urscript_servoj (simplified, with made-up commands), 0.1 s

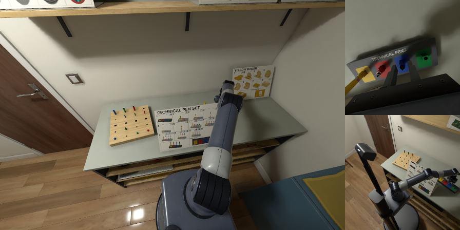R joints 32 80 23 -1 77 -26, 631 -362 891, 0 -1 -100, -11 -99 1, 30. Torso joints 576. Base. Head -9 49. Camera 19 139 1598, 64 -11 -76, -16 -99 0
servoj([0.5621, 1.4025, 0.3976, -0.0095, 1.3380, -0.4488])
rq_move(185)
set_torso([0.576])
set_base([0.000, 0.000, 0.0000])
set_head([-0.1643, 0.8608])

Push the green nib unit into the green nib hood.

servoj([0.5618, 1.3533, 0.4080, -0.0094, 1.3766, -0.4488])
set_base([0.000, 0.000, 0.0001])
